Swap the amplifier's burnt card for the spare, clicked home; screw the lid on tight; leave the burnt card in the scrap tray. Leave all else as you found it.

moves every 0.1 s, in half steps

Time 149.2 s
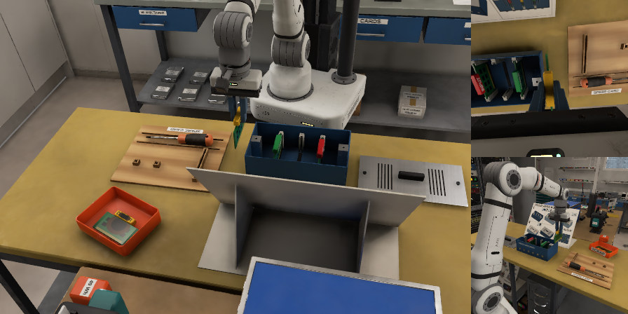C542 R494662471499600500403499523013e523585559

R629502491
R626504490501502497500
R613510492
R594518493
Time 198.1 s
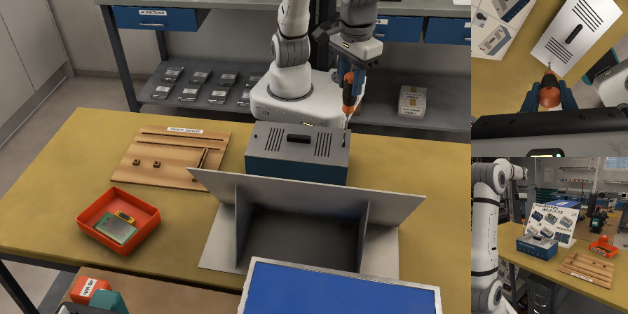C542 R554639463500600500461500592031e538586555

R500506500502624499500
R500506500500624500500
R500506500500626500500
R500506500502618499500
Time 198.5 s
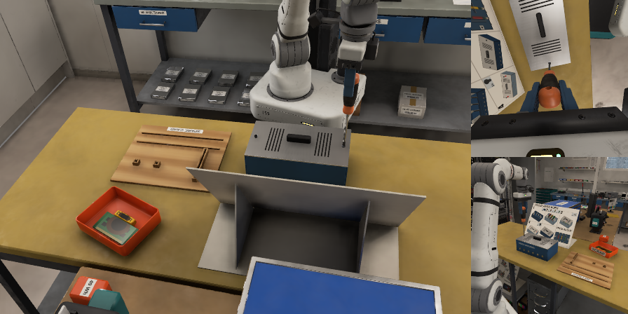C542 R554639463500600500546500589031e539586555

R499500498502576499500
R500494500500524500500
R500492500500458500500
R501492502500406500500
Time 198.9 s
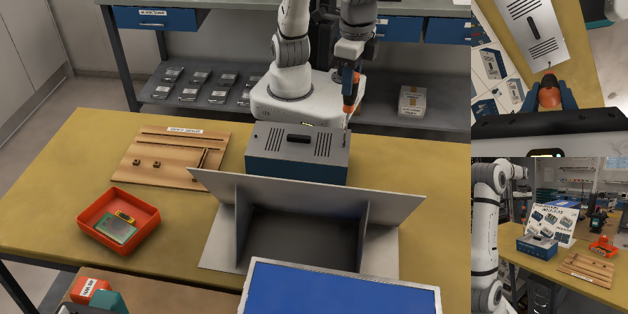C542 R554638463500600500546500589031e539586554

R500498500500382500500
R500500500500378500500
R500500500500378500500
R500498500500376500500
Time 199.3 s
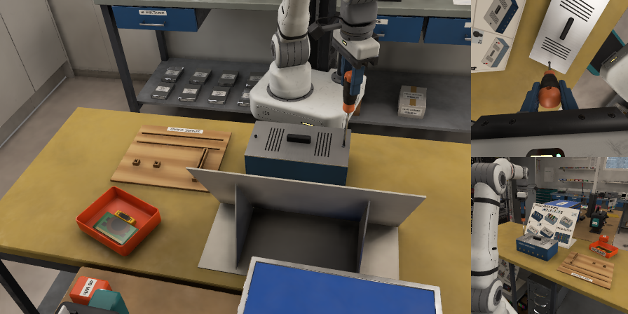C542 R554638462500600500460500592031e538586554

R500500500498376501500
R501500502498378501500
R501500502501378502500
R501500502501376502500
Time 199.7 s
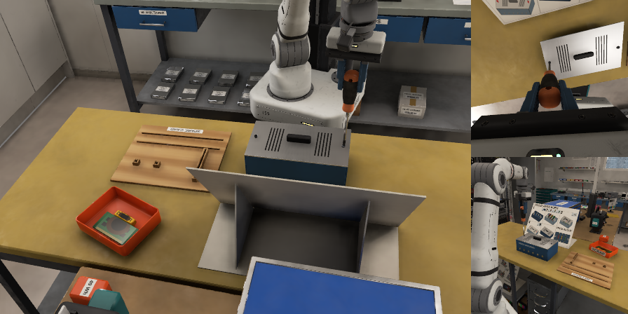C542 R554638463500600500404500526031e539586554

R500500500500376500500
R499498503500376500500
R498498501498376501500
R500500500498378501500
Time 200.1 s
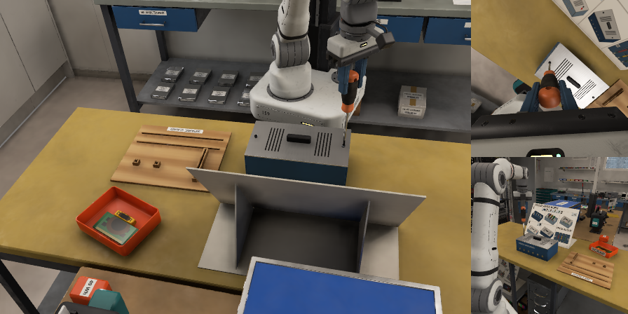C542 R554638463500600500413500450031e538586555

R500500500500378500500
R500500500501376502500
R500500500499376503500
R500498500498376501500
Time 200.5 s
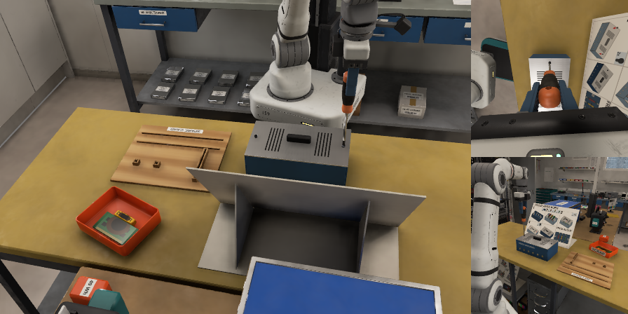C542 R554638463500600500496500400031e539586554

R498498501500378500500
R498500501500378500500
R500500500500376500500
R500500500498384501500
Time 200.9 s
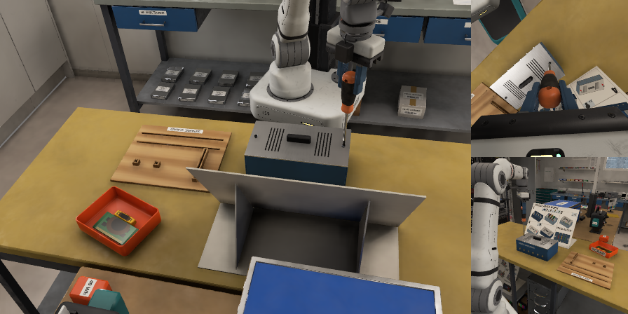C542 R554638463500600500575500434031e538586555

R500506500500426500500
R500510500500472500500
R500508500
hold
hold
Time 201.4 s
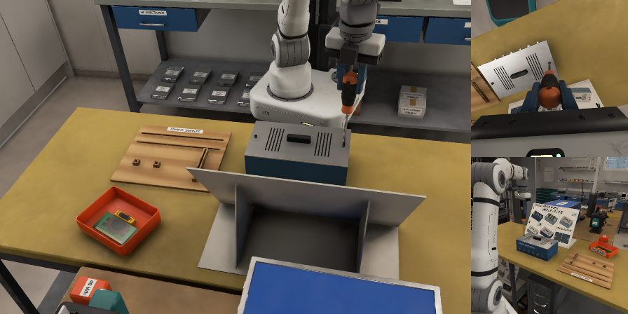C542 R554639463500600499588500452031e538586555

R500510500502550499500
R500510500502600499500
R500508500502622499500
R502508499502624499500
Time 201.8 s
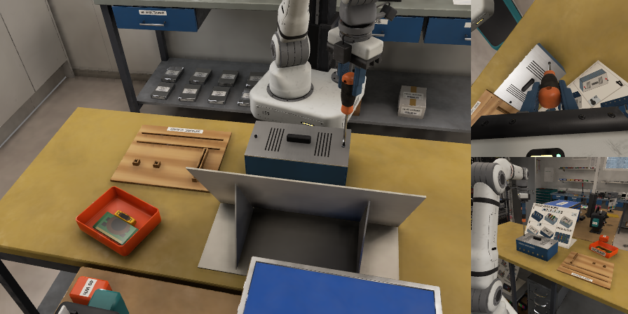C542 R554639463500600499558499419031e538586555

R502508499502626499500
R502508499502626499500
R500508500502626499500
R500508500502622499500
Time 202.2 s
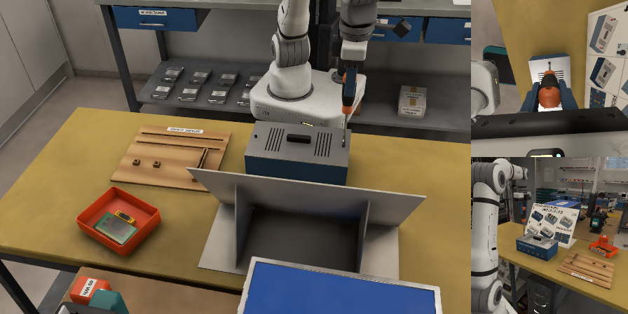C542 R554639463500600499463499407031e538586555

R500508500502604499500
R502508499502586499500
R502508499502576499500
R500508500502574499500
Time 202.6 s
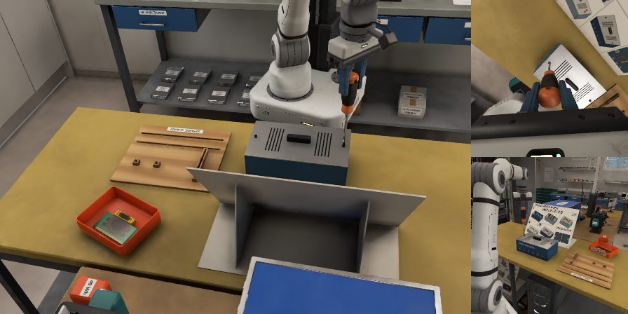C542 R554639463500600499417499444031e539586555

R500508500502576499500
R500508500502576499500
R502508499502576499500
R501508497502572499500
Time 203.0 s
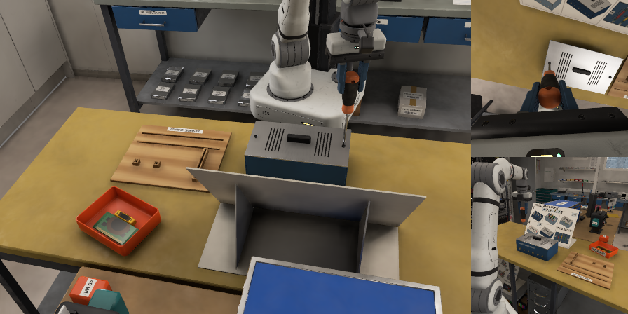C542 R554639463500600499400499492031e539586555

R499508498502556499500
R500508500501540497500
R500500500500496500500
hold
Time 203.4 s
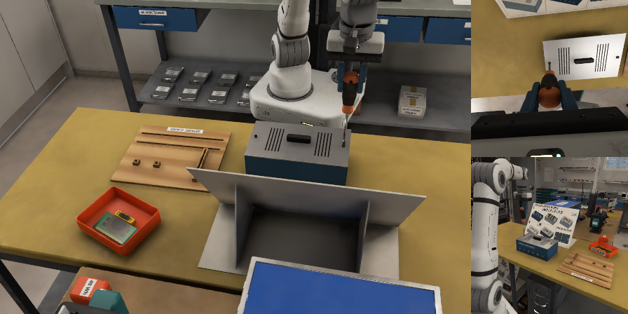C542 R554639463500600499402500521031e539586555

hold
hold
hold
R500490500
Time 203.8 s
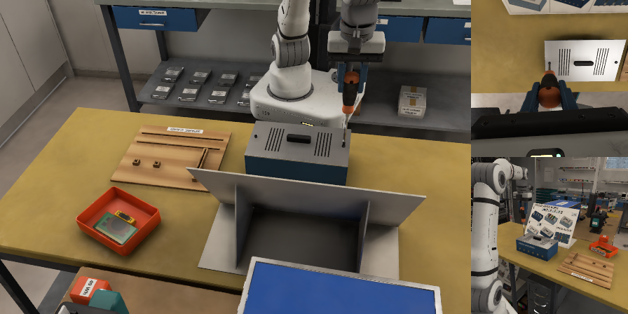C542 R554639463499600500401500517031e539586555

R500480500
R496468502500494500500
R488460504500484500500
R464458510500454500500
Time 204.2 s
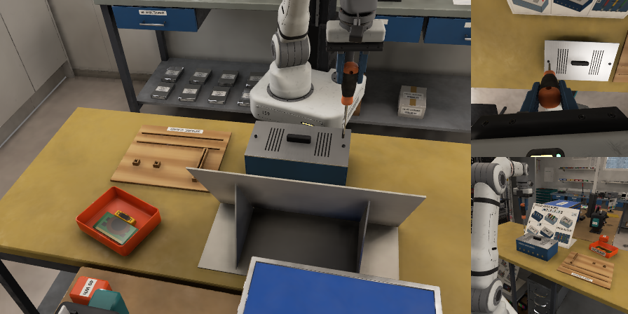C542 R553633463499600500401500512031e538586555

R439466517500422500500
R424480522500404500500
R419492522501398502500
R419498522501396502500
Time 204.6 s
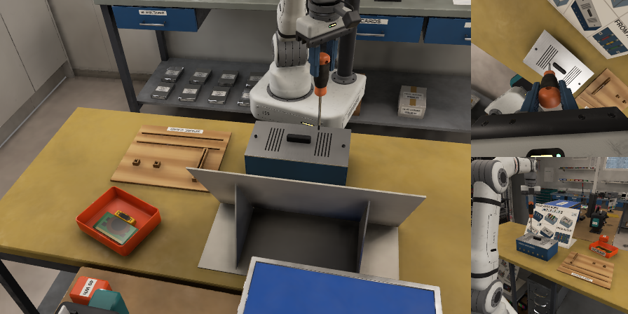C542 R539629467500600500413500451031e534584559

R417498523501396502500
R417498523499396503500
R419500522499396503500
R421500522501396502500
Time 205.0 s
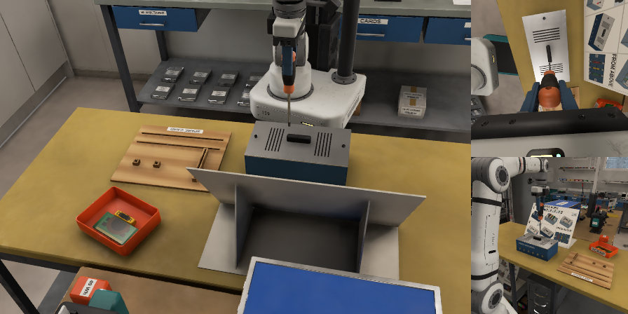C542 R521629471500600500470500404031e530583563

R421500522501396502500
R424498520500400500500
R433498519498410501500
R448498514499432503500
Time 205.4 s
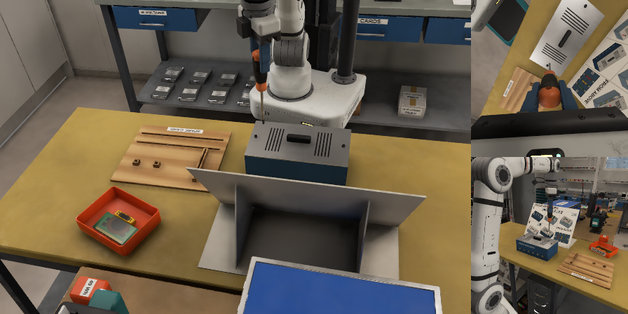C542 R505629475501600500540500408031e527583565

R467498511501454502500
R484500504500476500500
hold
hold
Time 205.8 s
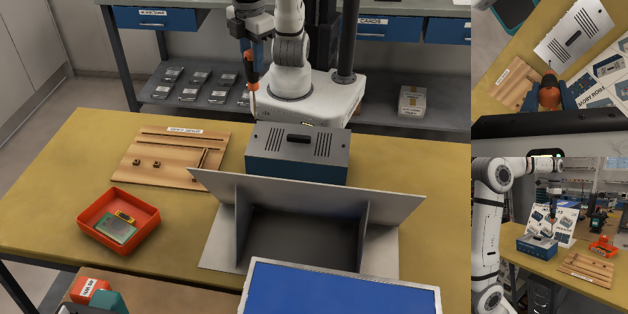C542 R501629477500600500559500419031e526583566

hold
R499512498
R498526496500502500500
R498536496
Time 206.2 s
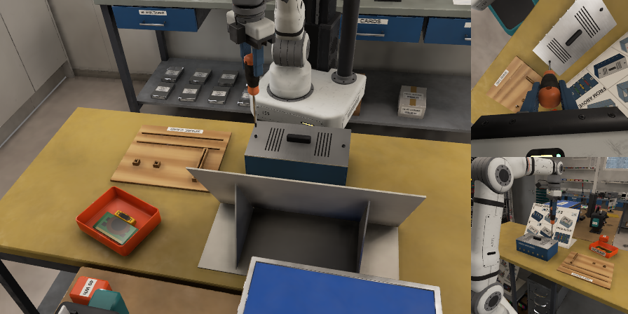C542 R501632476500600500558500419031e526583566

R499536498501498502500
R500528500
R500518500
R500514500
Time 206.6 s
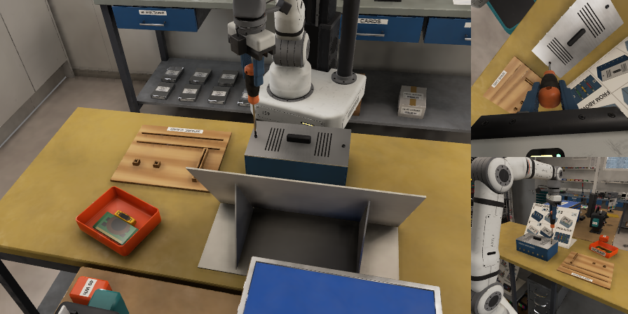C542 R501638476499600500559501419031e526583566

R500510500500508500500
R499508503500550500500
R499506503500596500500
R498506501502620499500
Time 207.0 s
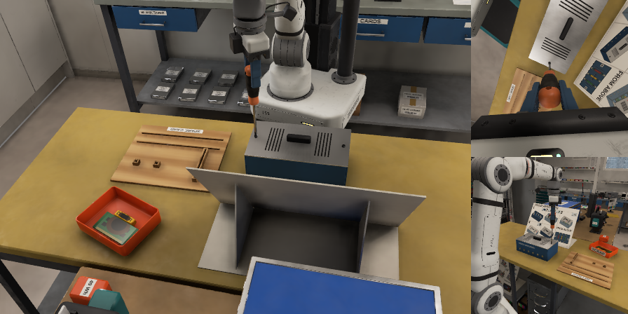C542 R501638476499600499518499402031e526582566

R498506501502624499500
R498506501502624499500
R499506503502624499500
R500506500502624499500
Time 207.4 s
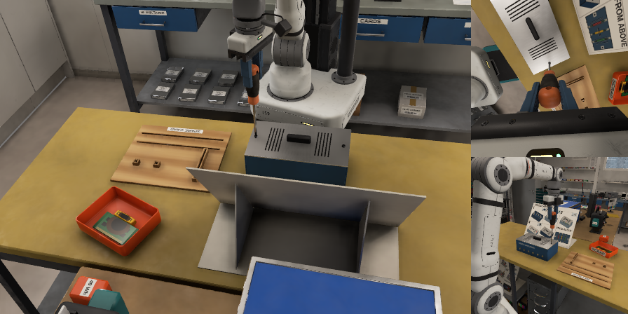C542 R501638476500600499443499418031e526582566

R500506500502624499500
R500506500502626499500
R498506501502626499500
R500506500502624499500
